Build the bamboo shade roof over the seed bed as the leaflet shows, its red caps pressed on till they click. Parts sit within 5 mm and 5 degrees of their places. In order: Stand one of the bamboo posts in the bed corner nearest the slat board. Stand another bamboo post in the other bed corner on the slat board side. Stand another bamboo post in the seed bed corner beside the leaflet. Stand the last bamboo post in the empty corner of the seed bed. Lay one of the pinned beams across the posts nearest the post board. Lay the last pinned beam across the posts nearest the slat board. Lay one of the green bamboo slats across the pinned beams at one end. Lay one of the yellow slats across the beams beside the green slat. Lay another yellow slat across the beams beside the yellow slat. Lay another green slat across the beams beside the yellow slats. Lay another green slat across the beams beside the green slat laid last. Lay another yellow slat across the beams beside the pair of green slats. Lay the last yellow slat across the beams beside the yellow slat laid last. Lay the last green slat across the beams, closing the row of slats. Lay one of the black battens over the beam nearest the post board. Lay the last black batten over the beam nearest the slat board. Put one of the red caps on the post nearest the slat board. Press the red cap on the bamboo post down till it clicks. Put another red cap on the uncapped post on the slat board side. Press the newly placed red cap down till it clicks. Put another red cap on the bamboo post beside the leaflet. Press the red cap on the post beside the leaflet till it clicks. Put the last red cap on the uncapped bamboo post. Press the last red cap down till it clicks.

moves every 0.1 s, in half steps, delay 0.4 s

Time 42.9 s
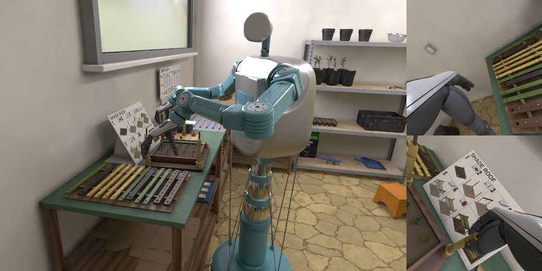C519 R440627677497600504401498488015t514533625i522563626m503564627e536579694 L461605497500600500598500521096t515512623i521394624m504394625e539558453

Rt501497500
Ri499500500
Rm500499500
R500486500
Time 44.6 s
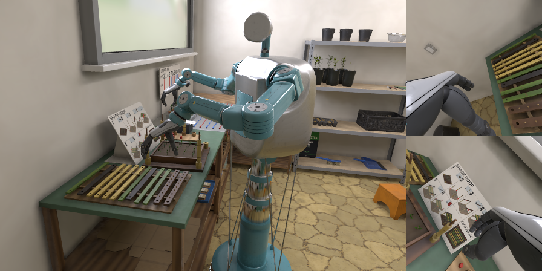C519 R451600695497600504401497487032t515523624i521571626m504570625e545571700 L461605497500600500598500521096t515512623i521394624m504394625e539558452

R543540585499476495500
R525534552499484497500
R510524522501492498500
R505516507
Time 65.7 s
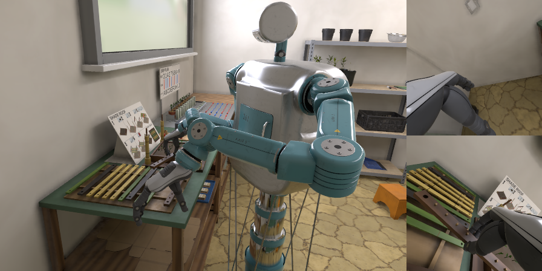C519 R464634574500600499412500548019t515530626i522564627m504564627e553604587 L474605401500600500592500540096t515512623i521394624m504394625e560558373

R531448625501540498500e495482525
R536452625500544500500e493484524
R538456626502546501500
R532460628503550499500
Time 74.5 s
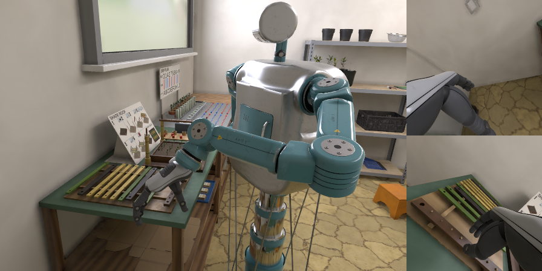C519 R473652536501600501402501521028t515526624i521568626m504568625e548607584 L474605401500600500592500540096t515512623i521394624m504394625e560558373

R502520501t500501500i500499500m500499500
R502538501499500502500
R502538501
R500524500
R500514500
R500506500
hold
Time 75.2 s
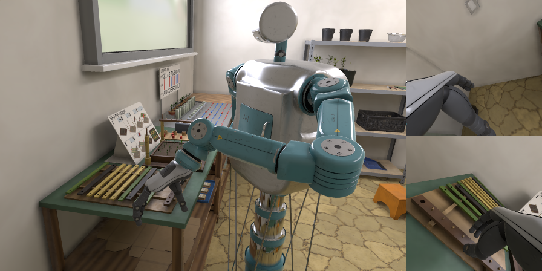C519 R473656537500600500402500521026t515526624i521568626m504567625e549606584 L474605401500600500592500540096t515512623i521394624m504394625e560558373

R500502500
hold
R500500500
hold
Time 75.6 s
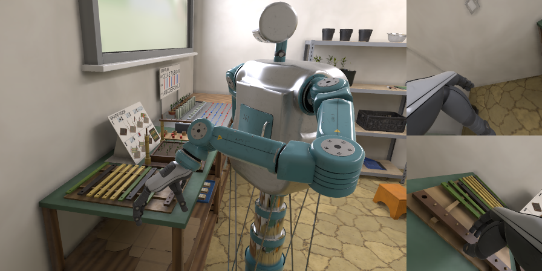C519 R473659537500600500402500521026t515526624i521567626m504567625e550607584 L474605401500600500592500540096t515512623i521394624m504394625e560558373

hold
Rt501507500i500494500m500495500
Rt500508500i501495500m500494500
Rt500509500i501495500m500493499
Rt500510499i501494499m500493498
Rt500513498i501494499m500492498
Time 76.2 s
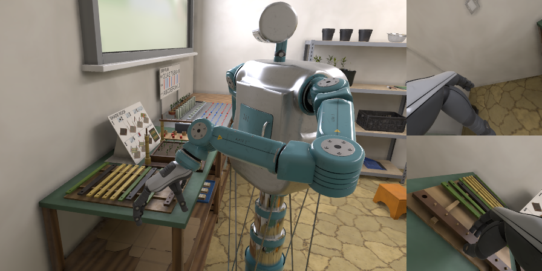C519 R474659537500600500402500521026t515526624i521567626m504567625e550607584 L474605401500600500592500540096t515512623i521394624m504394625e560558373

Rt499516496i501493499
Ri500493499
Rt498517496
hold
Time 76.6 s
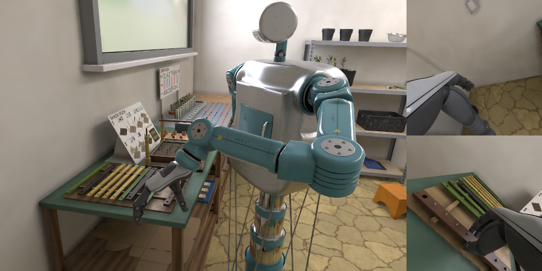C519 R473659537500600500402500521020t515529626i522564626m503564626e550607584 L474605401500600500592500540096t515512623i521394624m504394625e560558373

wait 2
R499476502
R494448506500496500500
R471420518500482500500
R448406534500466500500e431464575
R429398547500454500500
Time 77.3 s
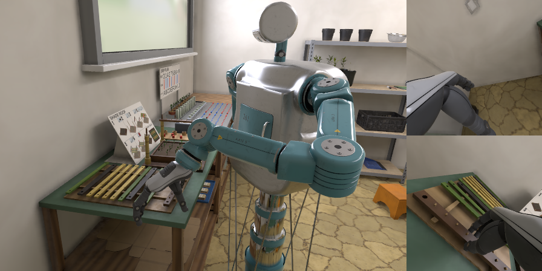C519 R474659537500600500402500521019t514530626i523564627m503564627e550607584 L474605401500600500592500540096t515512623i521394624m504394625e560558373

R424400551500448500500
R427400550500446500500
R433400551498446499500
R438402554498446499500
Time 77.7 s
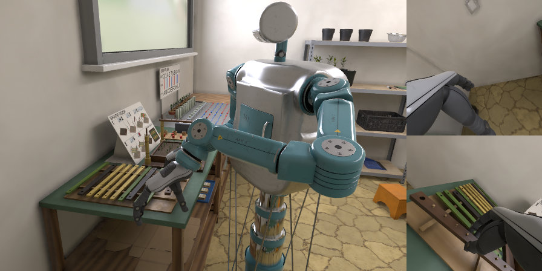C519 R470647539500600500401500513019t513530626i523564627m503564627e543603592 L474605401500600500592500540096t515512623i521394624m504394625e560558373

R444404556500446500500e458400552
R456406555500446500500e470426531
R471408557500448500500e483452518
R500414563500448500500e501478510
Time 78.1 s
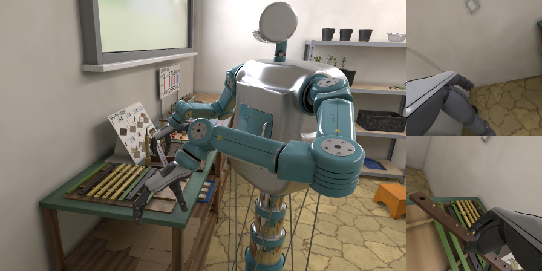C519 R454626550500600500403500476019t513530626i523564627m503564627e526584612 L474605401500600500592500540096t515512623i521394624m504394625e560558373

R533426570500446500500
R563450578501446498500
R579476587501446498500
R574512596501446498500
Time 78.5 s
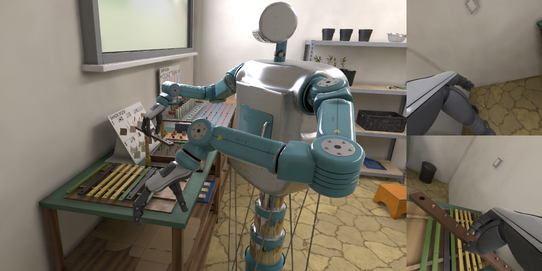C519 R443604563500600500422500437019t513530626i523564627m503564627e519568620 L474605401500600500592500540096t515512623i521394624m504394625e560558373

R558540599501446498500
R538558585502454497500
R527560564502466497500
R516548537502480497500
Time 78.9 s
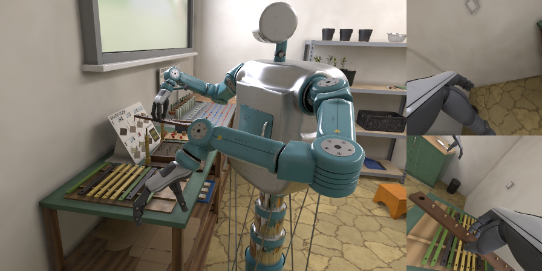C519 R453592579499600499452499412019t513530626i523564627m503564627e526570620 L474605401500600500592500540096t515512623i521394624m504394625e560558373

R507528516
R502514504
R500508500
R500504500
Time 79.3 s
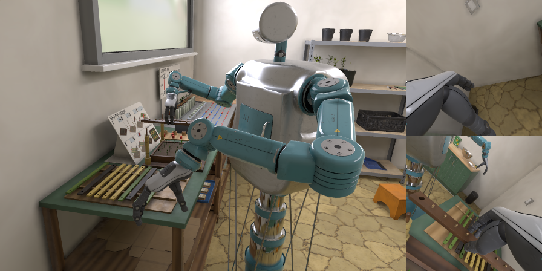C519 R462602597499600499482499402019t513530626i523564627m503564627e530573620 L474605401500600500592500540096t515512623i521394624m504394625e560558373

hold
hold
hold
hold
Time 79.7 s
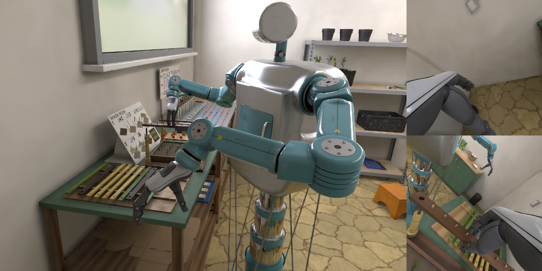C519 R463606599500600499485499401019t513530626i523564627m503564627e531573619 L474605401500600500592500540096t515512623i521394624m504394625e560558373

R501506498504504500500
R501514498506508501500
R500516500504508500500
R500516500
R498516499
R500514500
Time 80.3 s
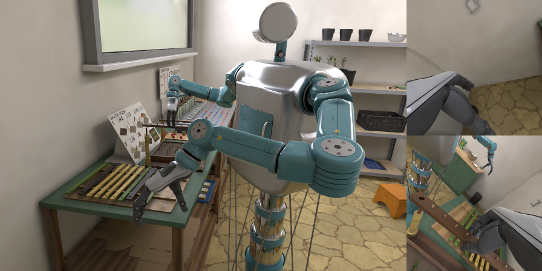C519 R463606599500600500485500401019t513530626i523564627m503564627e531573619 L474605401500600500592500540096t515512623i521394624m504394625e560558373

R500510500
hold
hold
R500500500
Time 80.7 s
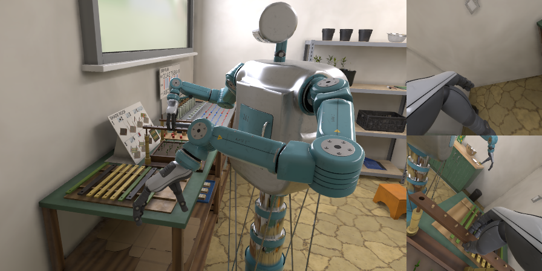C519 R463610599500600503481503402019t513530626i523564627m503564627e532575619 L474605401500600500592500540096t515512623i521394624m504394625e560558373

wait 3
R500514500
R500526500
R500534500
R500532500e503502499
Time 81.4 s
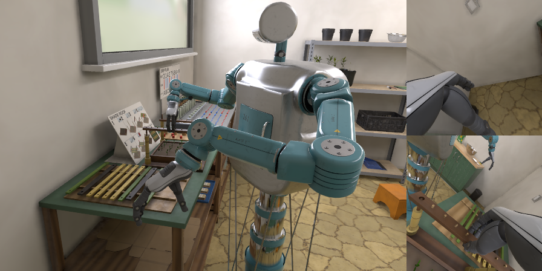C519 R463611599500600503481503402019t513530626i523564627m503564627e533575618 L474605401500600500592500540096t515512623i521394624m504394625e560558373

R500524500
R500514500
R500508500498500499500
hold
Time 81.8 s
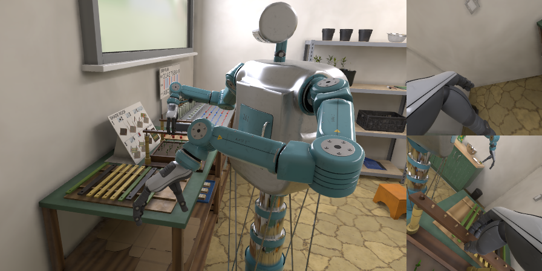C519 R463616599500600502481502402019t513530626i523564627m503564627e533576618 L474605401500600500592500540096t515512623i521394624m504394625e560558373

hold
hold
hold
R500502500t500508498i500497499m500496498
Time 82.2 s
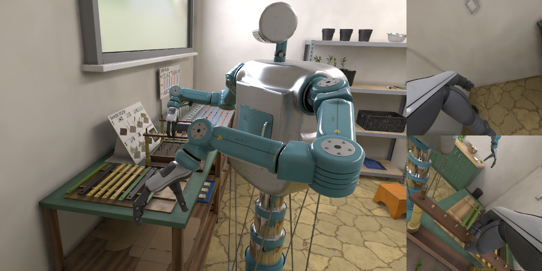C519 R463620599501600502481502402019t513530626i523564627m503564627e533577618 L474605401500600500592500540096t515512623i521394624m504394625e560558373

Rt499500500i500499500m500499500
Rt500499500i500501500m500501500
Rt500499500i500502500m500502500
Rt500499500i500503500m500503500
R500500500t500498500i500503500m500503500
Rt501493499i499505499m500506499
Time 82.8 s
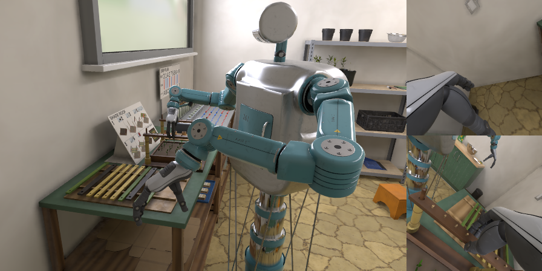C519 R463620599501600502481502402020t513530626i523564627m503565627e533577618 L474605401500600500592500540096t515512623i521394624m504394625e560558373

Rt502496499i498503499m501503499
Rt502499499i498501499m501499499
Rt501502499i499499499m501497499
hold
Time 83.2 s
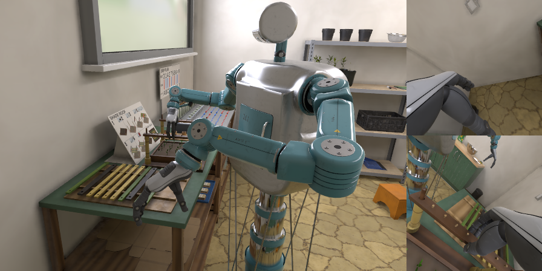C519 R463620599501600502481502402025t513527626i523567627m503568627e533577618 L474605401500600500592500540096t515512623i521394624m504394625e560558373

hold
R500486500i500499500
R500460500
R503432495500504500500
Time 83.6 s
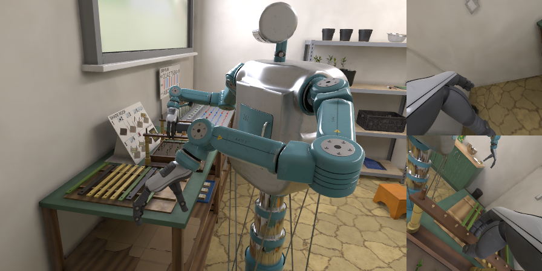C519 R463620599501600502481502402029t515525625i521569626m504569626e533577618 L474605401500600500592500540096t515512623i521394624m504394625e560558373

R507408483500514500500
R511400465500528500500
R512402444500542500500
R497416426500550500500
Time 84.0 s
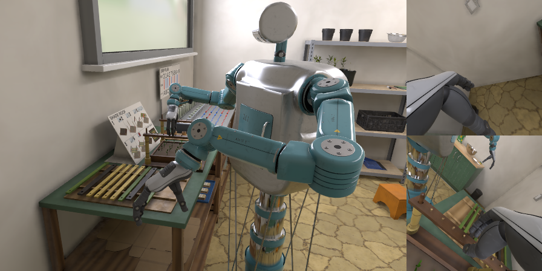C519 R463616599501600502481502402028t515525625i521568625m504568625e533576618 L474605401500600500592500540096t515512623i521394624m504394625e560558373

R470432413498552499500
R446462406497552501500e456470512
R434500406497552501500
R442540413497554501500
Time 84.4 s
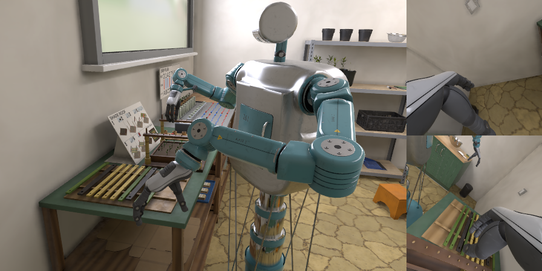C519 R465594590501600503459503409027t515525625i521568625m504568625e535574619 L474605401500600500592500540096t515512623i521394624m504394625e560558373

R460574426496554502500
R478598434498554503500
R490610438498554503500
R496616444499554502500e475538476
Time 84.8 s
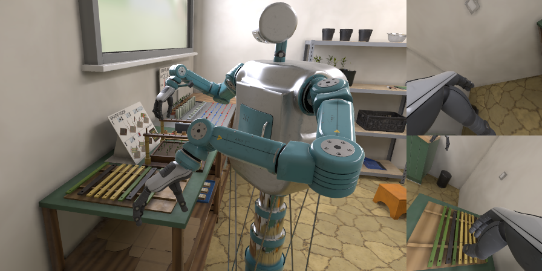C519 R456588573502600502432503427027t515525625i521568625m504568625e527569621 L474605401500600500592500540096t515512623i521394624m504394625e560558373

R499622451499552502500e489590447
R501626450499552502500e506624422
R507628448499554502500e518628406
R508626451499552502500
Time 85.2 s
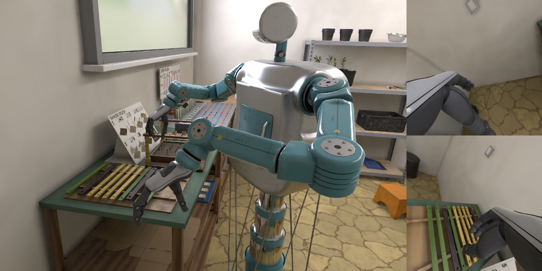C519 R450606559501600501409502459027t515525625i521568625m504568625e521568620 L474605401500600500592500540096t515512623i521394624m504394625e560558373

R509618457499544502500
R510596467500532500500
R508560482500518500500
R503530495
